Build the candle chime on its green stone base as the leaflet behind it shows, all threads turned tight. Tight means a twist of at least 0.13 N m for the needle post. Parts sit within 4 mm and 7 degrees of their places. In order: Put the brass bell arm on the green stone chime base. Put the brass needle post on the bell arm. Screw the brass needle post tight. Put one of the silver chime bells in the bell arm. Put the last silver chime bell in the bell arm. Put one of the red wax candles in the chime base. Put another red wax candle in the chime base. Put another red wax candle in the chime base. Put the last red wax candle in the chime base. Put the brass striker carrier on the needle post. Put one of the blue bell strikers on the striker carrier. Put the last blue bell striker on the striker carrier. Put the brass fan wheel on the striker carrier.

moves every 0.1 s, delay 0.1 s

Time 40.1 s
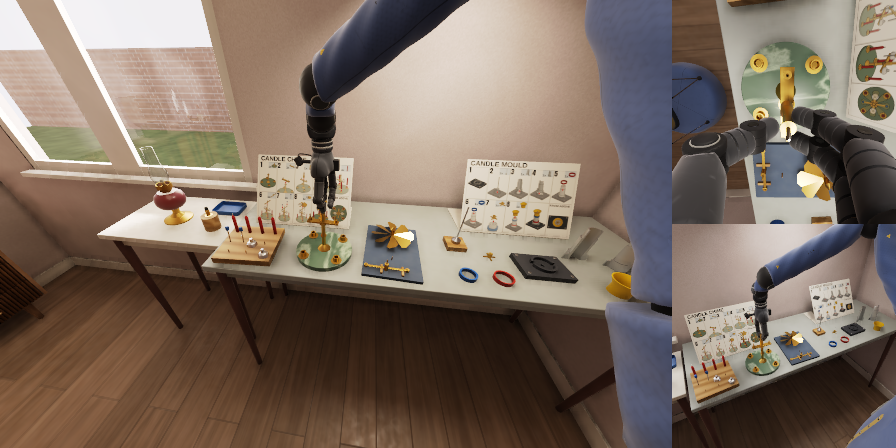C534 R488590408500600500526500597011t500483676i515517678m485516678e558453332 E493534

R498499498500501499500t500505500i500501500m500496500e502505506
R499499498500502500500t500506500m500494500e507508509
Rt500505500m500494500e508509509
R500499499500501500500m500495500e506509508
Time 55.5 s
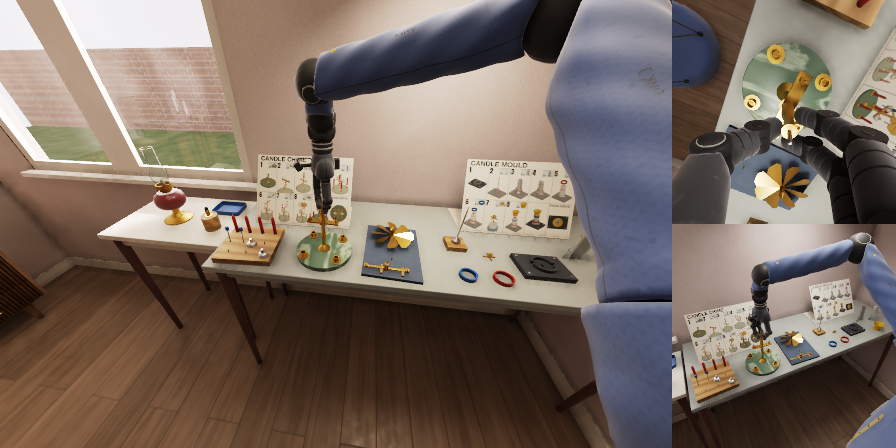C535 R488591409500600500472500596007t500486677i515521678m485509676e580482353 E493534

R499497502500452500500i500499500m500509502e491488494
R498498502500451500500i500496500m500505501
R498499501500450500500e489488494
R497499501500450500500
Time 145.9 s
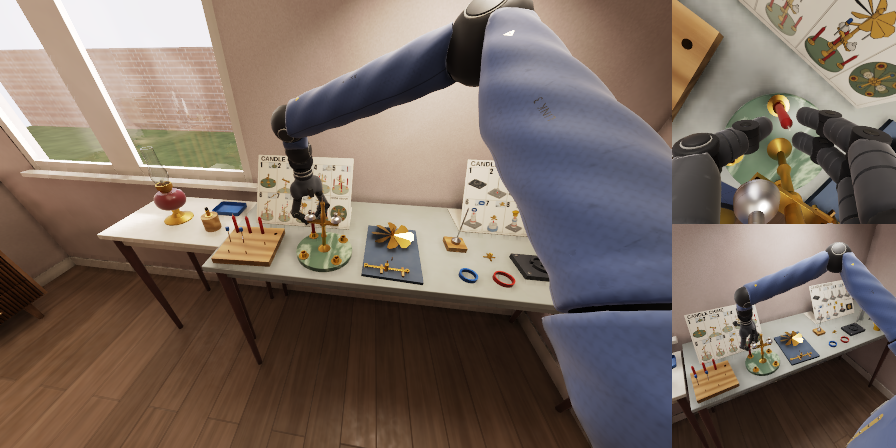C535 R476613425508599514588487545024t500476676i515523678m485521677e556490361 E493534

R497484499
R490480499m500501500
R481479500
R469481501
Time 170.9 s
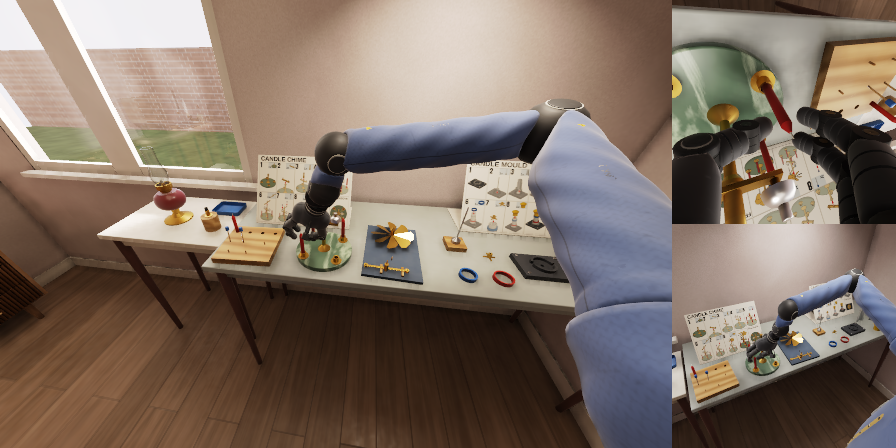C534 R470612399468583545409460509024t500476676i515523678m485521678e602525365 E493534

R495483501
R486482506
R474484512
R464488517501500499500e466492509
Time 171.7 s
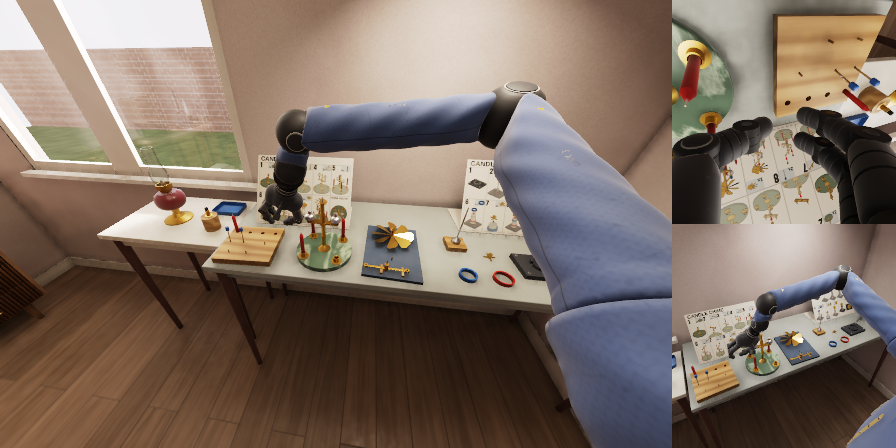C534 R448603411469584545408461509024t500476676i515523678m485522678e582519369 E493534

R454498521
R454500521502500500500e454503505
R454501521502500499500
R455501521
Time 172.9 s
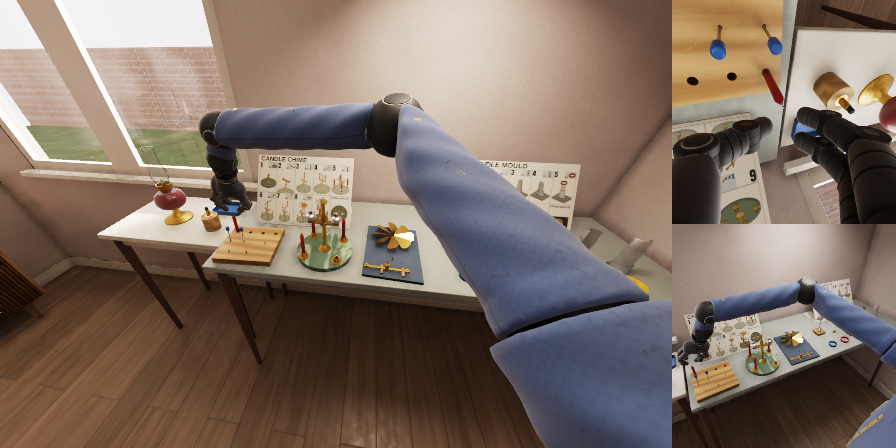C535 R399606436472584547407464509024t500476676i515523678m485522678e528524371 E493534

hold
hold
hold
hold
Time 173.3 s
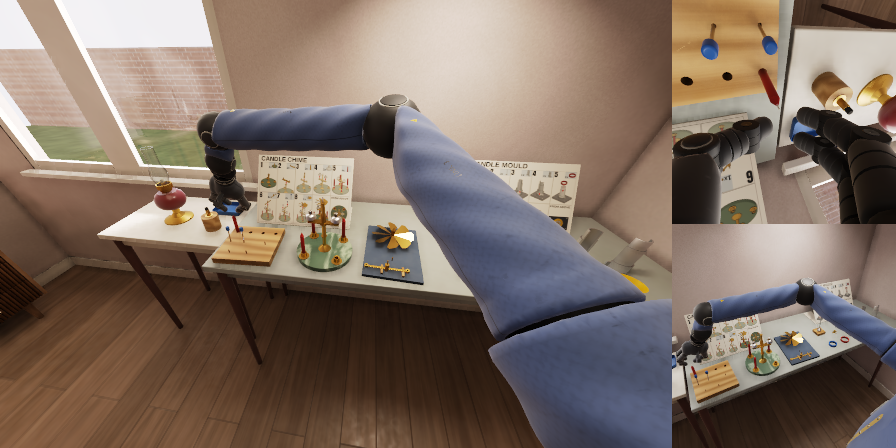C535 R398607436472584547407464508024t500476676i515523678m485522678e526524371 E493534

hold
R500499500
hold
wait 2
R499506497
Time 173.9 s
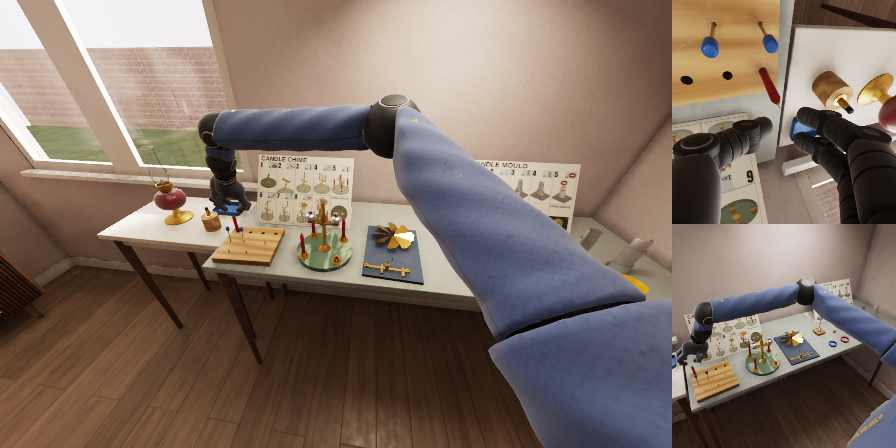C535 R399607437472584547407464508024t500476676i515523678m485522678e526524371 E493534

R499513496
R499517497e497511502
R499516498e498508501
R499514498e498511502
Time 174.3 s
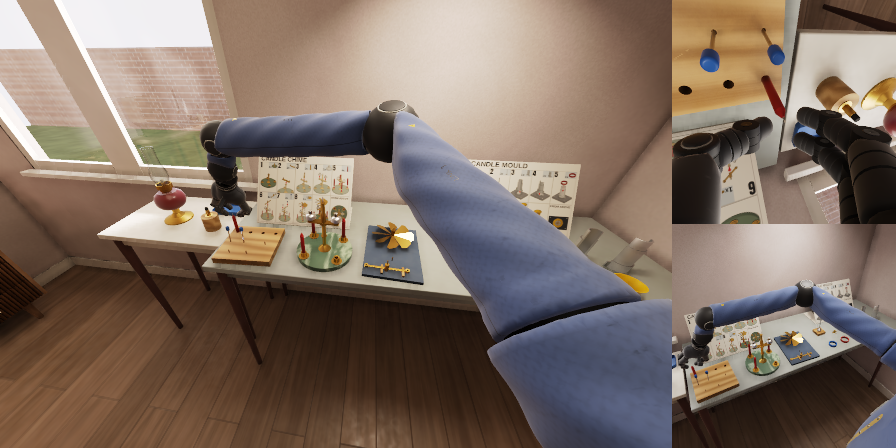C535 R399613436472584547407464509024t500476676i515523678m485522678e526527372 E493534

R499511498e498511502
R500506498
hold
hold
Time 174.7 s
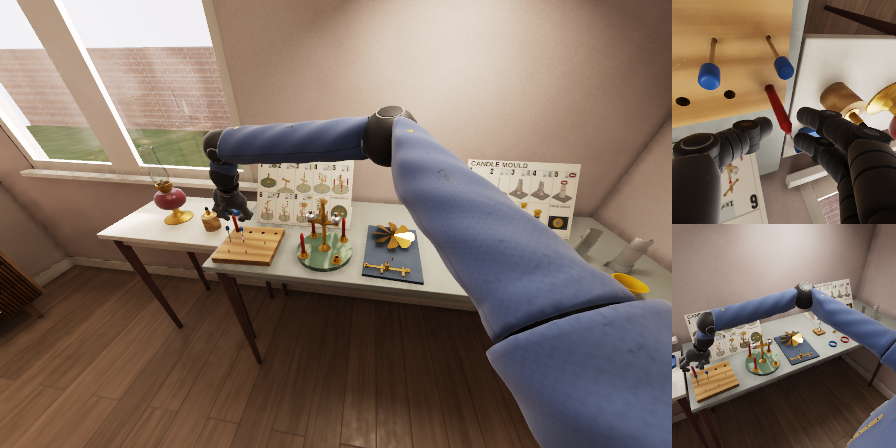C535 R399617436472584547407464508024t500476676i515523678m485522678e526529372 E493534

R499499499
Rt500503501i500495500m500497501
R499499500t500504501m500496501
R499499501t500505500i500494500m500496500
Rt500506500i500494500m500494500
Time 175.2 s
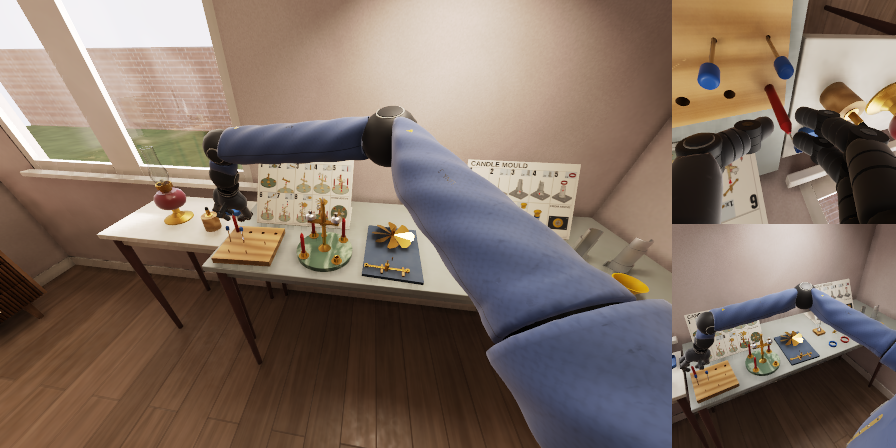C535 R398617436472584547407464508020t500478677i515520678m485520678e526529372 E493534

R499499499t500506500i500494500m500494500
Rt500505500i500494500
Rt500506500i500494500m500494500
Rt500501500i500499500m500494500
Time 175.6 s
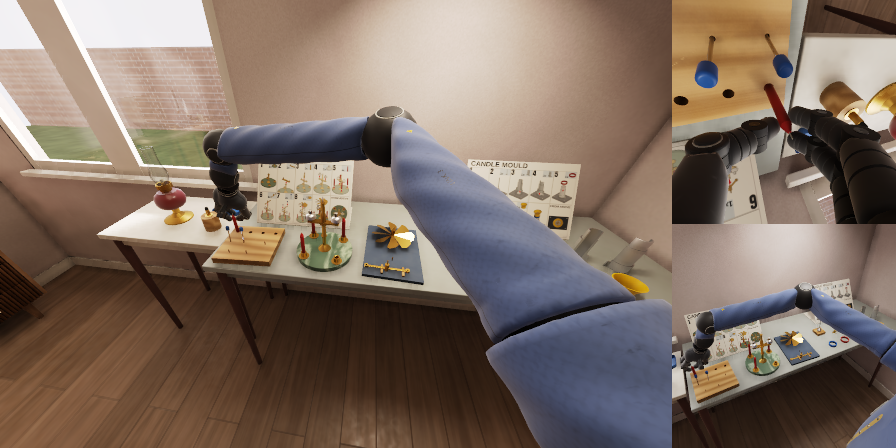C535 R398617436472584547407464508008t500484677i515514679m485514678e526529372 E493534

Rt500500499i500500499m500494499
Rt500505498i500495498m500498499
Rt500510496i500491497m500496498
Rt500514495i500488496m500494497
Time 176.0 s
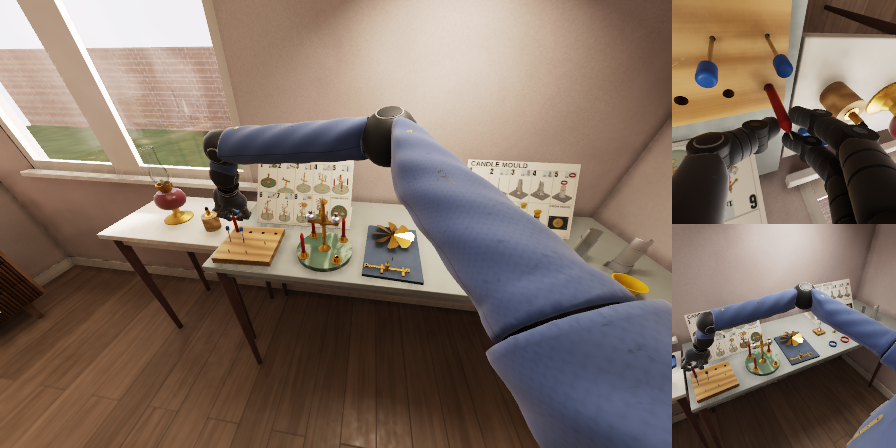C535 R398617436472584547407464508004t500485677i515514679m485508678e526529372 E493534

Rt500513495i500487495m500494497
Rt500512495i500486495
Ri500485494
Rm500498499
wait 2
R499494499
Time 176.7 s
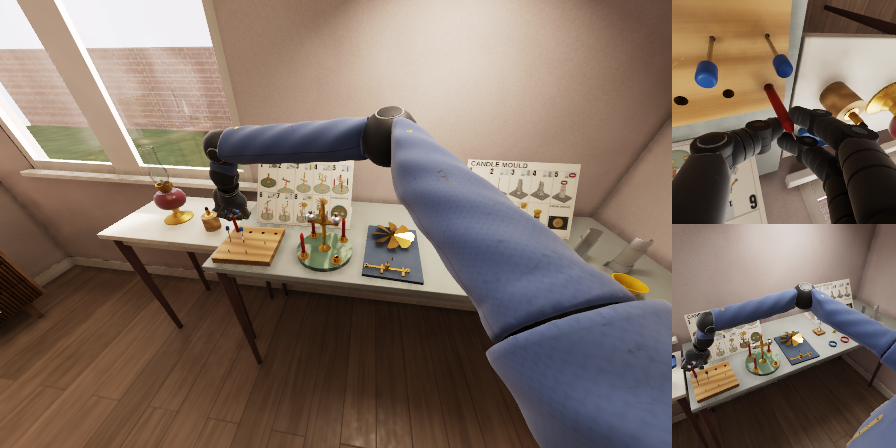C535 R398617436472584547407464508000t500489676i515514679m485503675e526529372 E493534

R499490499
R499487499
R500485499
R501480498
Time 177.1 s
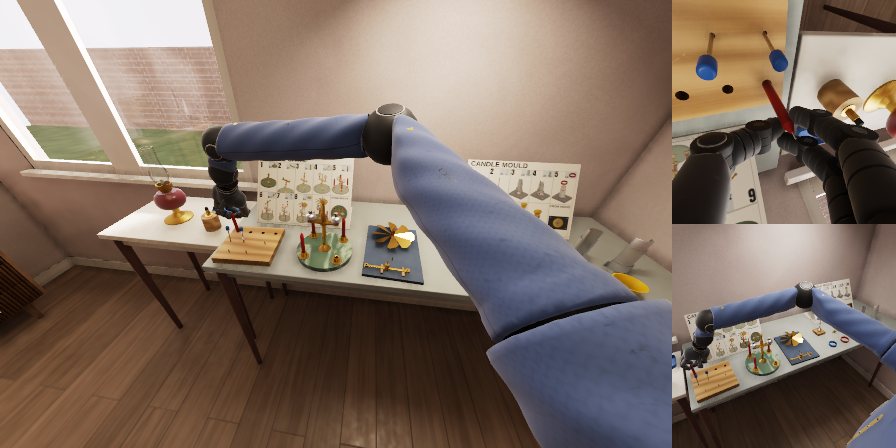C535 R398614436472584547407464508000t500489676i515514679m485503675e526528372 E493534

R502475497
R508470492e507482497
R515467486
R524466481
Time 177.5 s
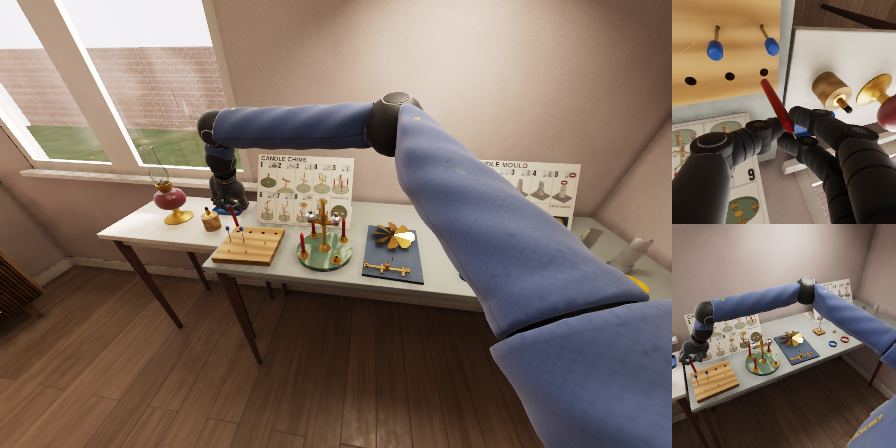C535 R400604435472583547407464508000t500489676i515514679m485503675e528521371 E493534

R530468477
R535472475
R537475474e537484498
R539479474e538485497
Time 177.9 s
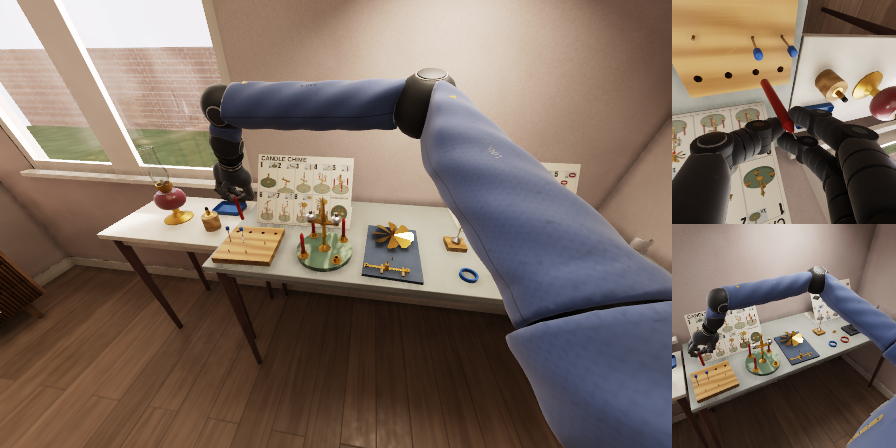C535 R413590425471583548407463508000t500489676i515514679m485503675e543513370 E493534

R540481475e539484495
R542484476e540474489
R544486477e542474487
R545489477e544486490
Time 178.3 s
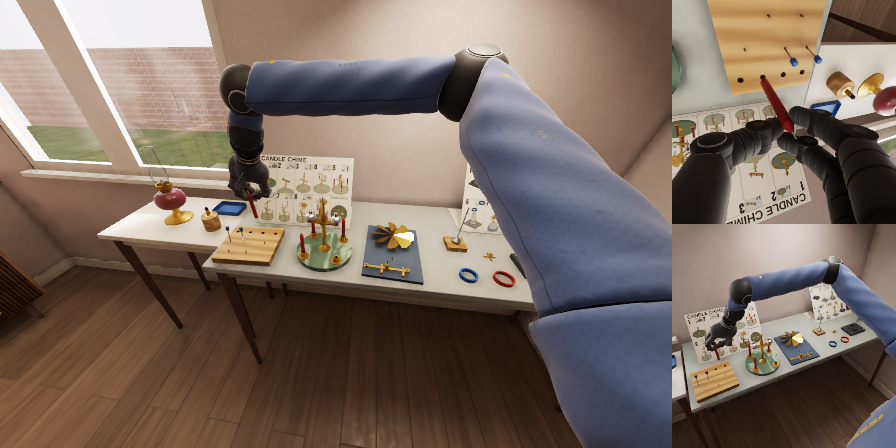C535 R430582414471583548407463508000t500489676i515514679m485503675e561503367 E493534

R546492479e545496492
R547495481e547500492
R548498482e547503491
R548501483e548505490
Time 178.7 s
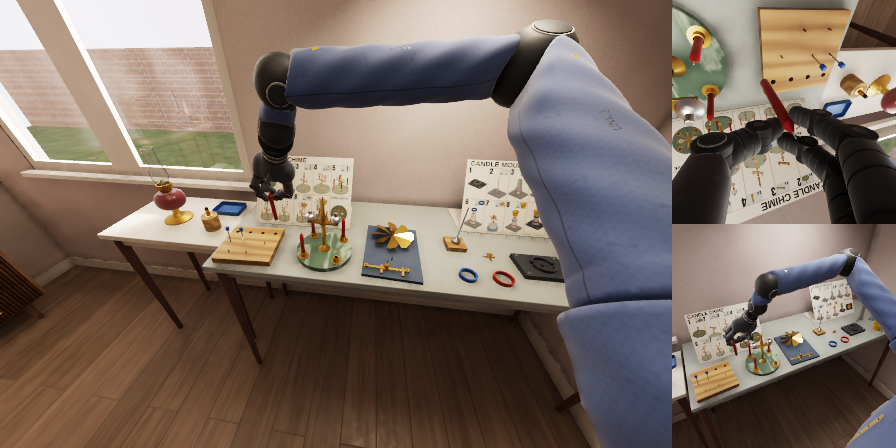C534 R451579406471583548407463508000t500489676i515514679m485503675e581499362 E493534

R548504485e548509489
R548509486e548512488
R547514487i500484493e548515487
R545519488e546518487
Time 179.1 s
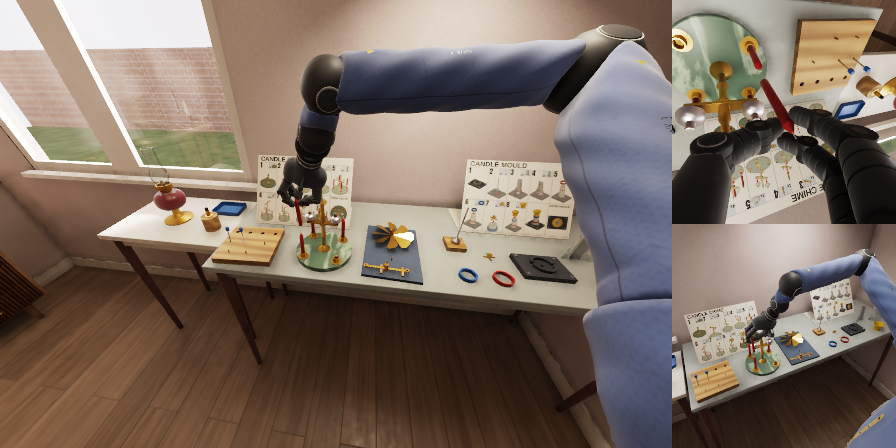C534 R472581399472583548407464508000t500489676i515514679m485503675e602501357 E493534

R543523489
R537528490
R530531491
R522530493499501499500
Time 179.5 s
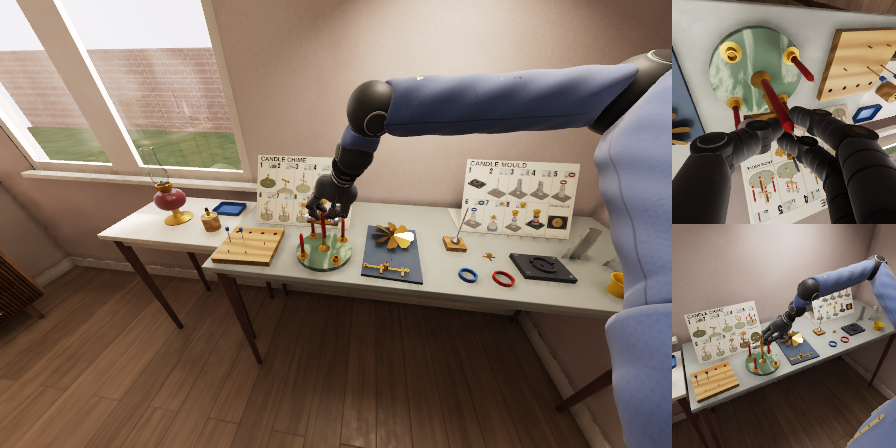C534 R490591394471583548407464508000t500489676i515514679m485503675e620510352 E493534

R514526494e516518497
R508520496e511514498
R504514497e508510499
R502506498e507507499
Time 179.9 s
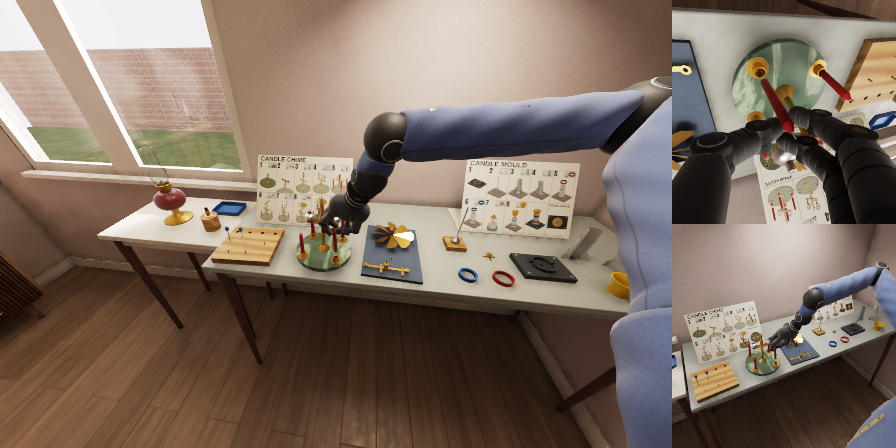C534 R498603392472584547407464509000t500489676i515514679m485503675e626517350 E493534

R500501498
hold
hold
hold
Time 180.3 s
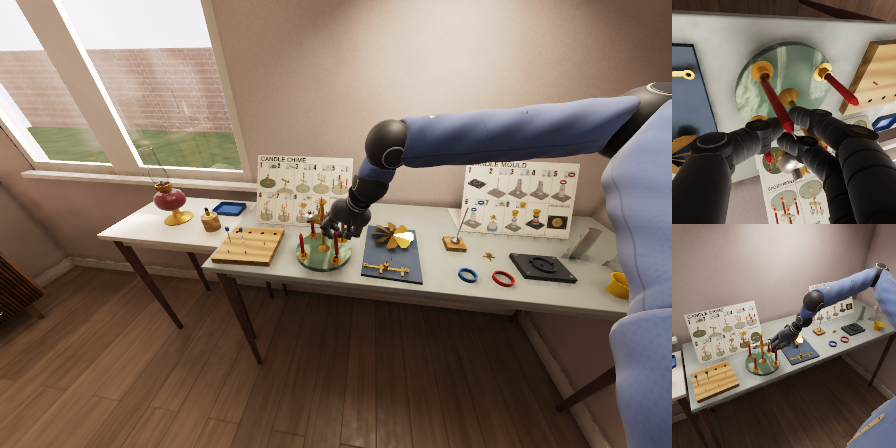C534 R498606392472584547407464509000t500489676i515514679m485503675e627518351 E493534

Rt500510496
R499498499
hold
R498498499
hold
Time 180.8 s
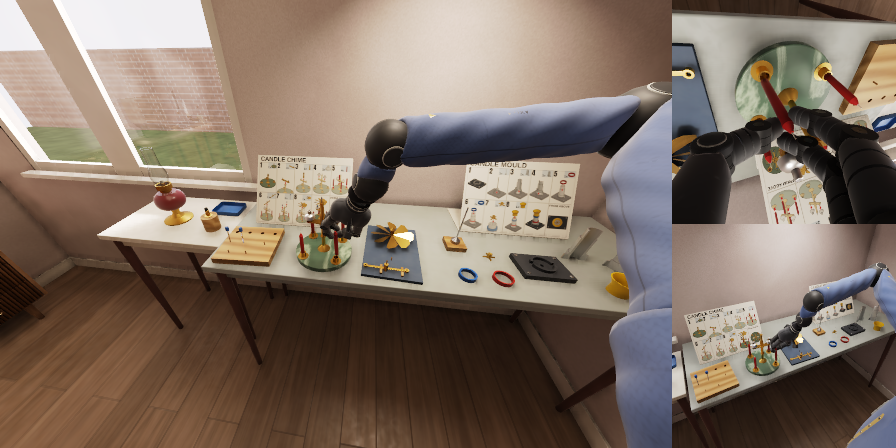C534 R498605392472584547407464509000t500488676i515514679m485503675e627518351 E493534

hold
hold
R500500499500500501500
R500502499499500502500
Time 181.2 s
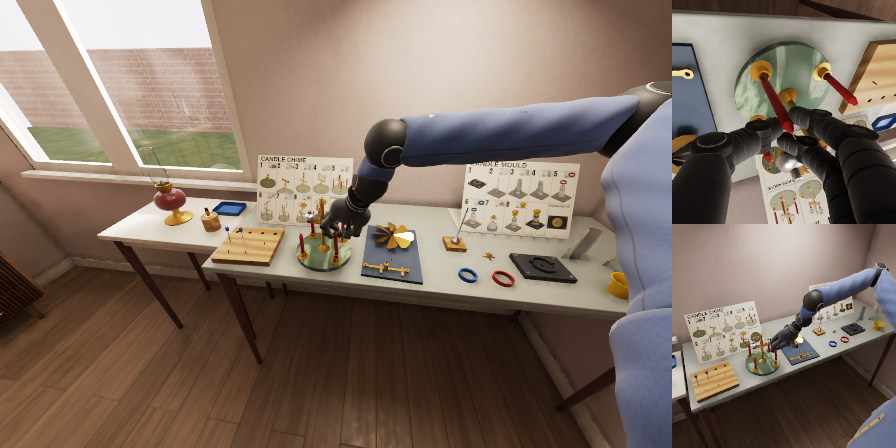C534 R498605392472584547407464509000t500488676i515514679m485503675e627518351 E493534

R501504500499500503500
R501504500499500503500
R500504500499500502500
R499504500499500501500
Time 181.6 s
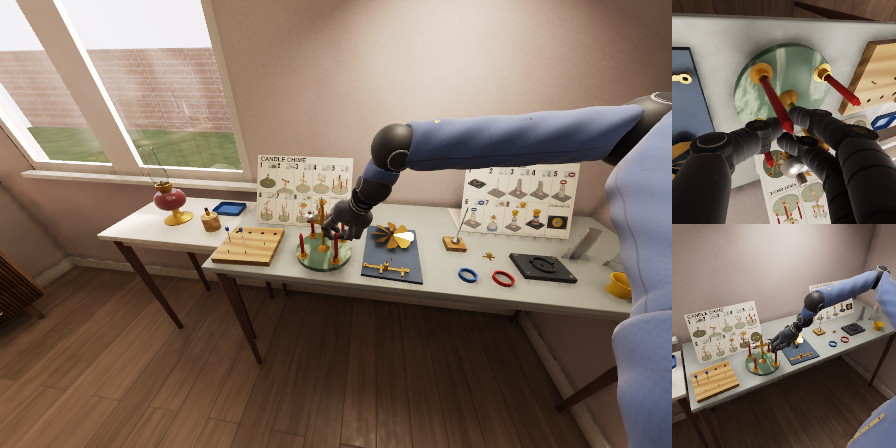C534 R499607392469583546409461510000t500488676i515514679m485503675e630522349 E493534

R499505499
R499504499
R500504499
R500504499
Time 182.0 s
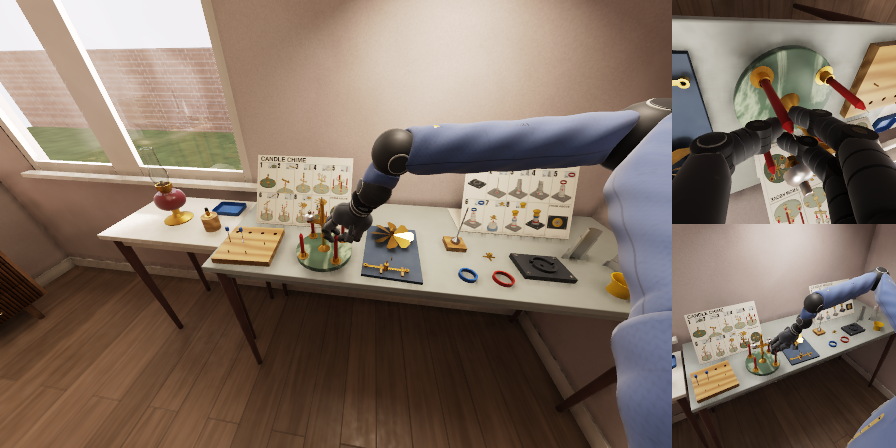C534 R499610393469584545409460510000t500488676i515514679m485503675e631524350 E493534

R499504499
R499504499
R499504498
R499503498
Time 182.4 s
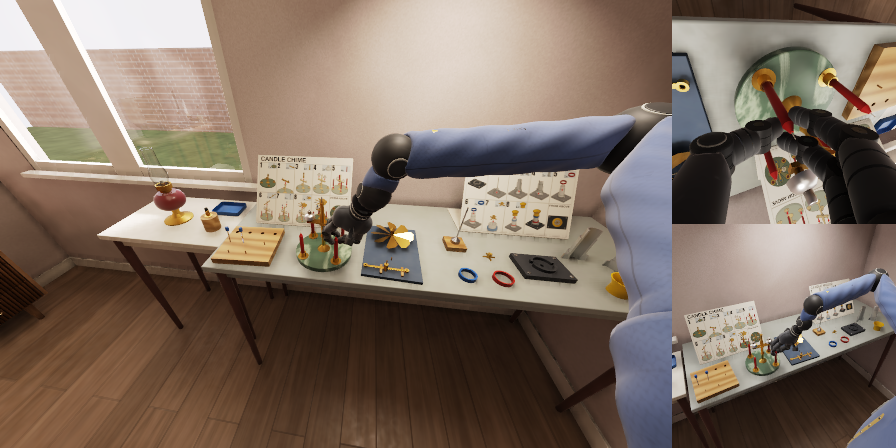C534 R499612393469584545409460510000t500488676i515514679m485503675e631525350 E493534

hold
hold
Rt500507498i500489496
Rt500502499i500497499m500499500
Rt500499500i500501500m500501500
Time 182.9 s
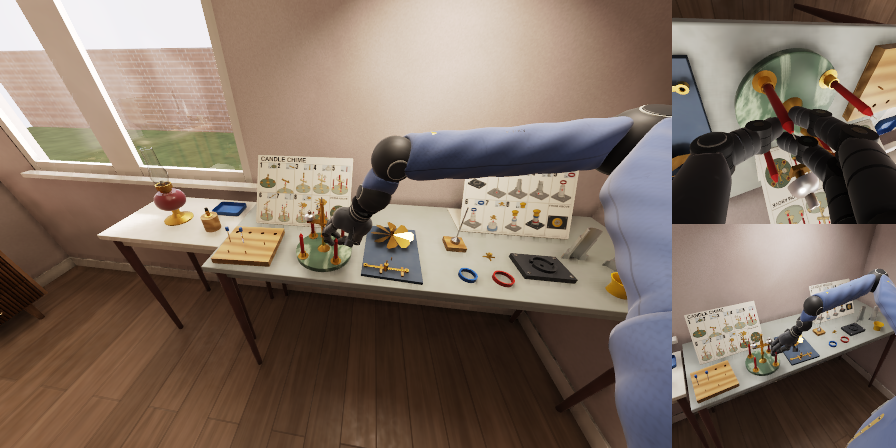C534 R499613393469583545409460510000t500488677i515514679m485503675e631526350 E493534

Rt500497500i500502500m500503500
Rt500496500i500503500m500504500
Rt500494500i500504500m500508501
R499499499t500489500i500510499m500515502
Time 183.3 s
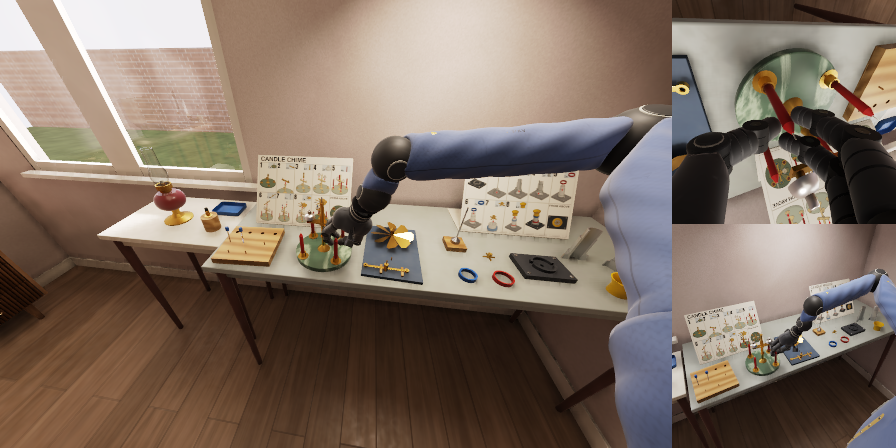C534 R499613393469584545409460510004t500485677i515517679m485506675e631526350 E493534

Rt500491500i500506499m500515502
Rm500512502
hold
R499496499m500503501
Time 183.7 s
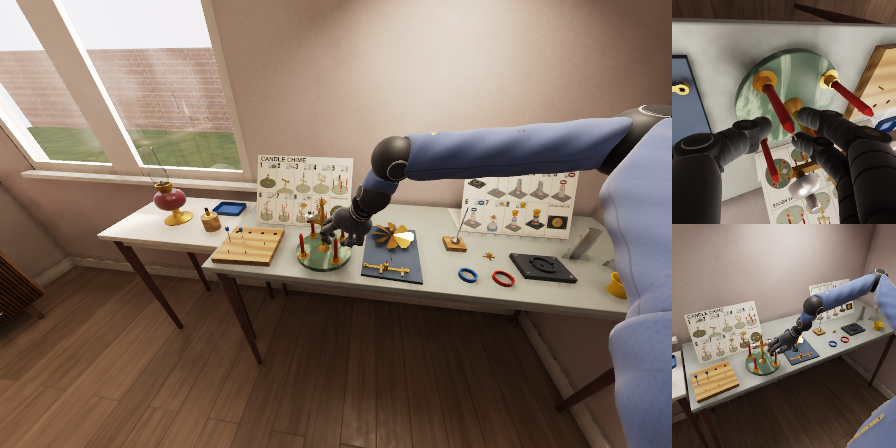C534 R499613393469584545409460510025t500475677i515524678m485521677e631526350 E493534

R499489499
R500483499500498498500e504489495
R502480498501492493500m500501500
R506480497503485487500
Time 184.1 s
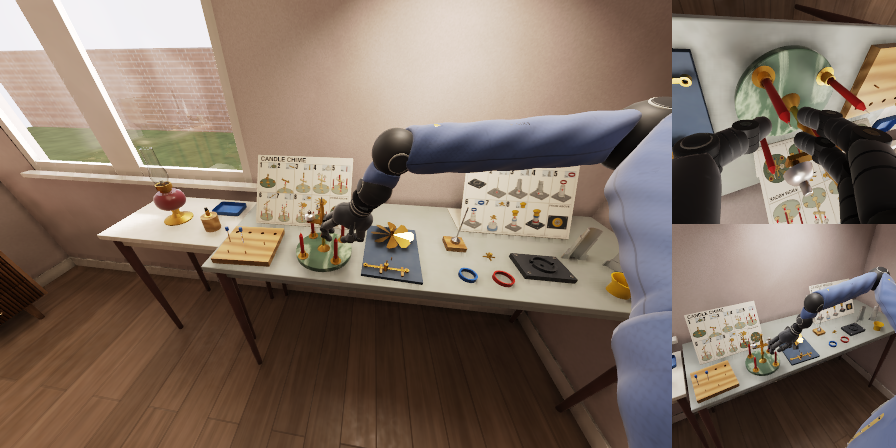C534 R499608392469584545408462507026t500475677i515524678m485523678e631523349 E493534

R511485497504479481500
R516491496503475477500
R517497496502472476500e488481500
R517501496501470476500e487482501
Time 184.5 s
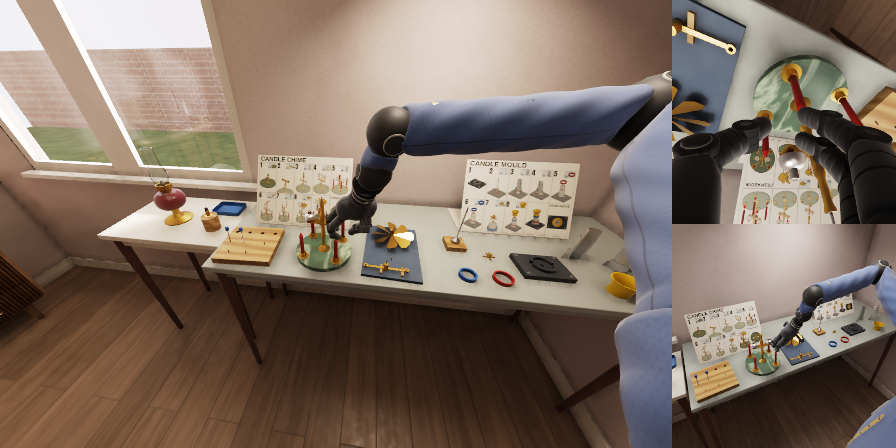C534 R505604391480589541404491474026t500475677i515524678m485523678e627514349 E493534

R517503495500470476500
R516505495498470476500
R515506496497470476500
R513506496496469477500e478481504
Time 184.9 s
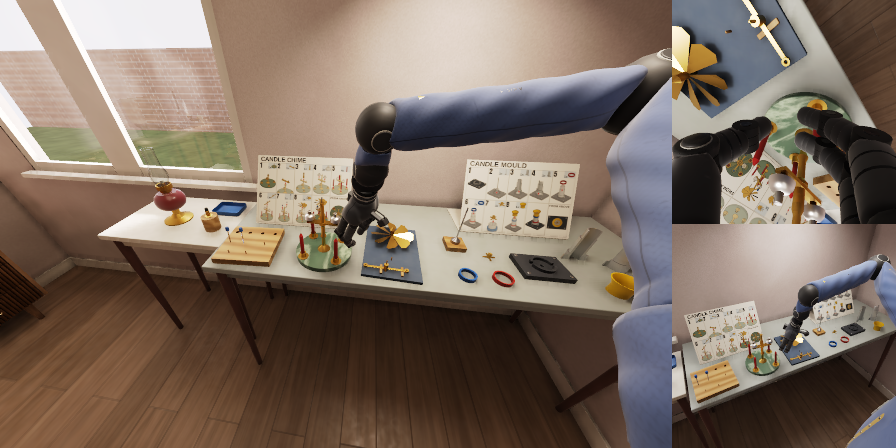C534 R513606390496594534428521434026t500475677i515524678m485523678e621508350 E493534

R513506496495470479500e471462496
R513505496494470479500e464443488
R513505496492470480500e456438484
R514506497491470480500e460458491
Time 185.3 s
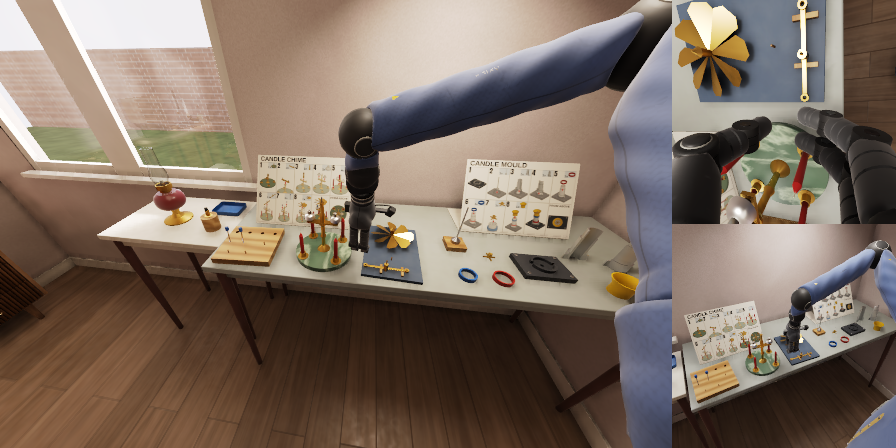C534 R520610388512595528475530408026t500475677i515524678m485523678e609491348 E493534

R515507497489470481500e468482501
R515509497487470481500
R515509497486469482500
R513510496486470483500
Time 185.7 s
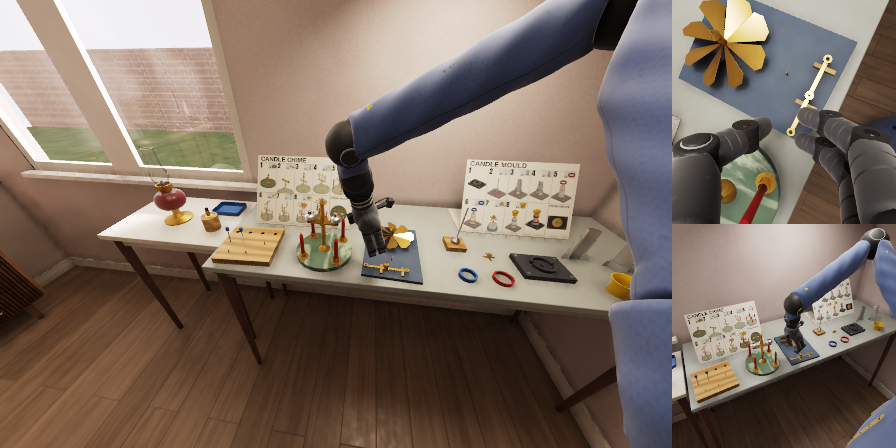C534 R527614387528594521526513404026t500475677i515524678m485523678e594479347 E493534

R514510495485471483500e461489503
R513509495484472484500e455483499
R512507496485476486500e466492502
R512508497488481490500e479502506
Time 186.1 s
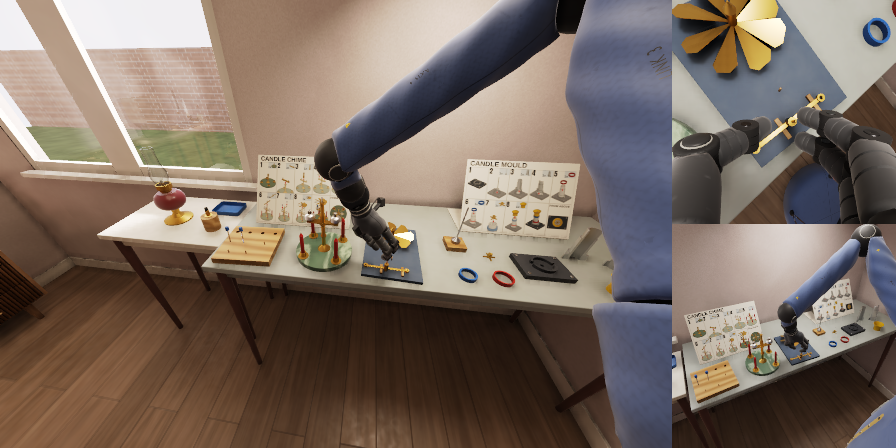C534 R534618385543589514564482425026t500475677i515524678m485523678e578474348 E493534

R511508497491488493500e489505506
R508505497495493496500
R504502498498497498500
hold
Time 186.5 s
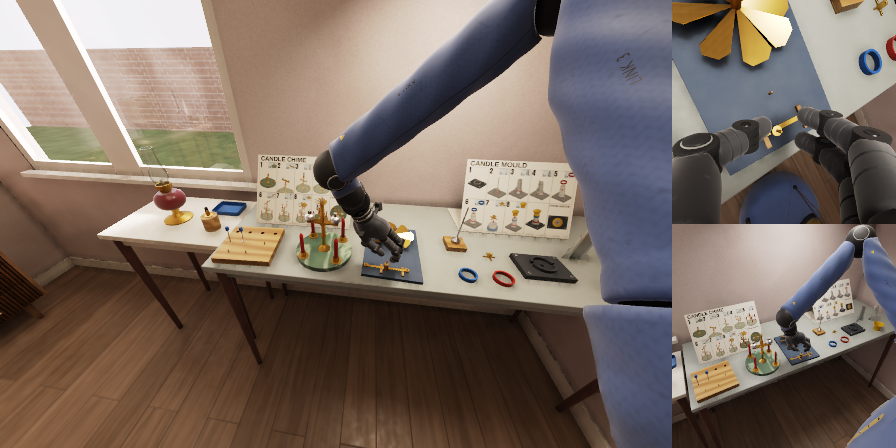C534 R539622384548587512573467440026t500475677i515524678m485523678e572474350 E493534

hold
R499506499500499500500
R500513499
R501515498
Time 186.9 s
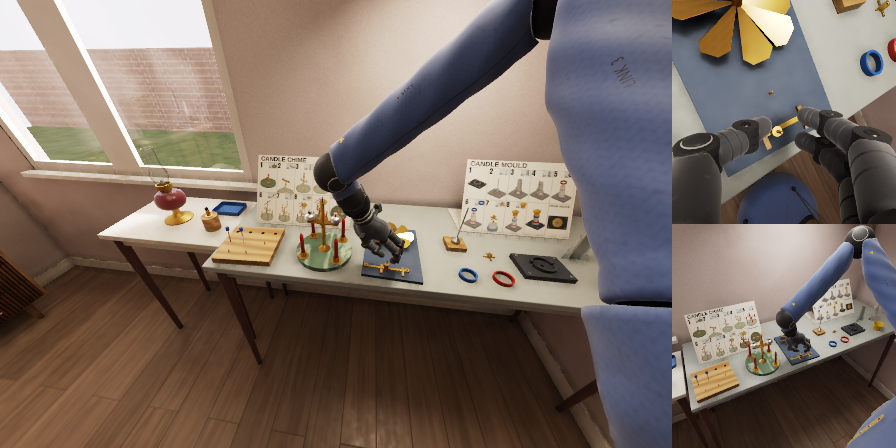C534 R539624384548587512573467441026t500475677i515524678m485523678e572475351 E493534

R500514499
R499513499
R499511498
R499505498
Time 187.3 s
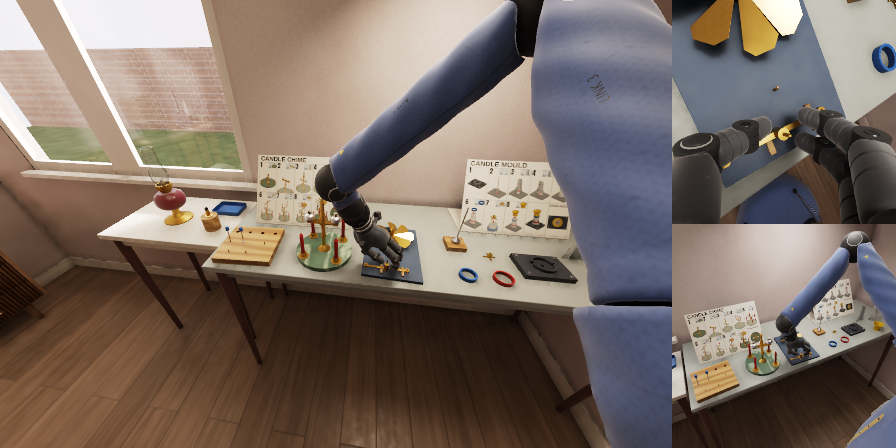C534 R539630384548587512573467441025t500476676i515524678m485523678e571480354 E493534

R500504498
Rt500496501
Rt500495502
hold
R501502497t500494503
R502502497t500493503
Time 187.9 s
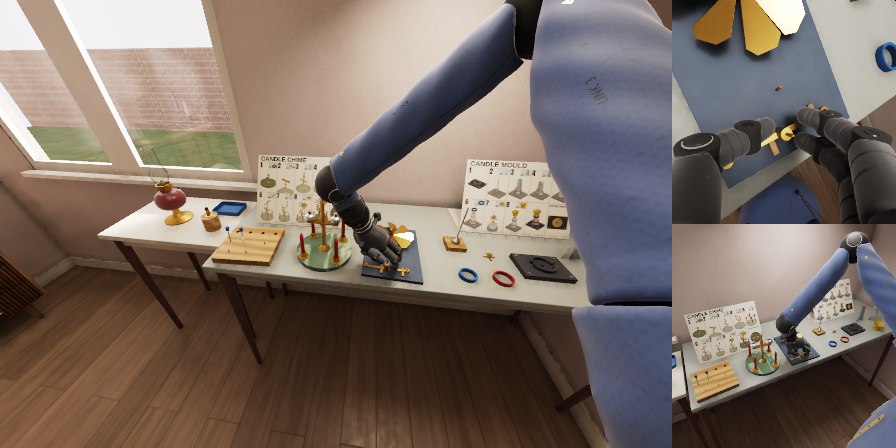C534 R539631385548587513573468440023t500479675i515524678m485523678e572481355 E493534

Rt500492503
R502503498
R502503498t500492503
hold
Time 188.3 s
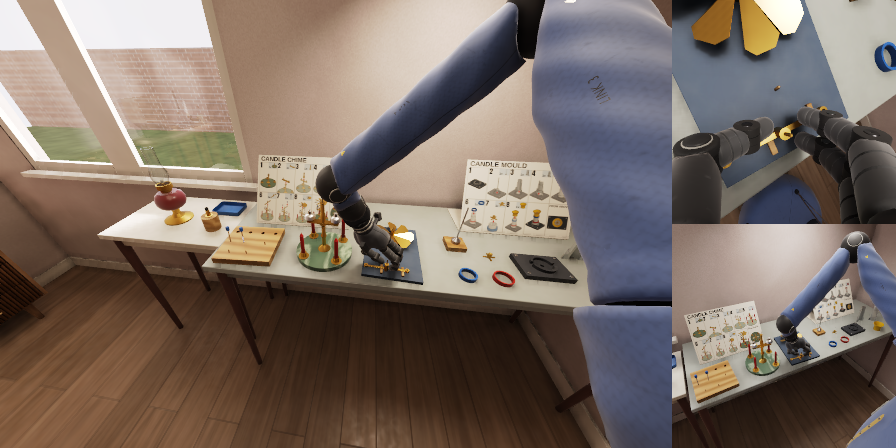C534 R539630385548587513574468440024t500477676i515524678m485523678e572481354 E493534

Rt500492503
Rt500492503
Rt500499502i500495500m500496500
R502501498t500503501m500495500
R502499498t500504501i500495500
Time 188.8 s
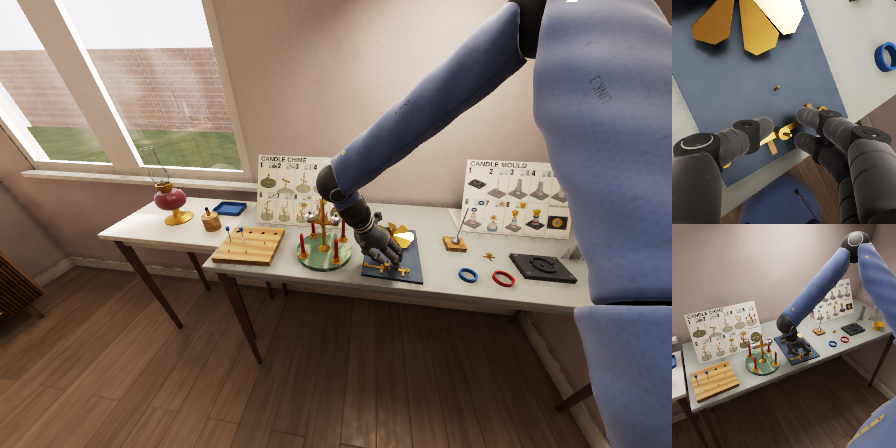C534 R539630384548587513574468440023t500477676i515522678m485522678e573481354 E493534

R502499499t500503499i500497499m500498499
R500498499t500507497i500494498m500494498
Rt500501500i500499500m500499500
Rt500499501
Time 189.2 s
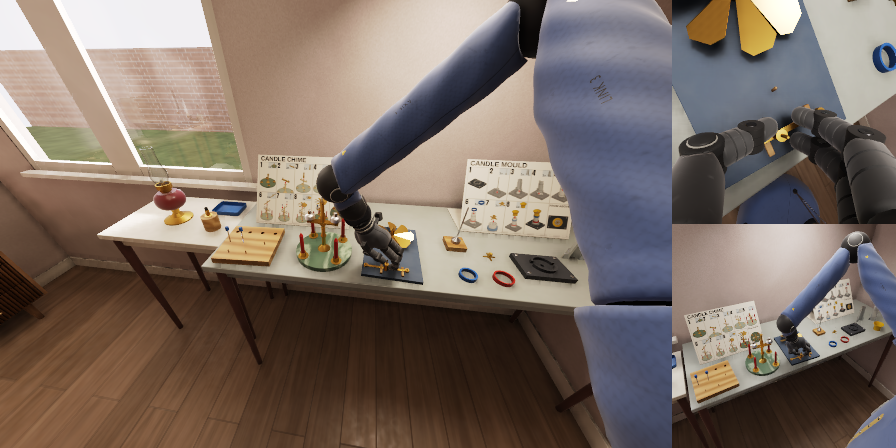C534 R540630384548587512573467441012t500483675i515516677m485517677e572481354 E493534

Ri500502501
R500498499
Ri500501500
hold
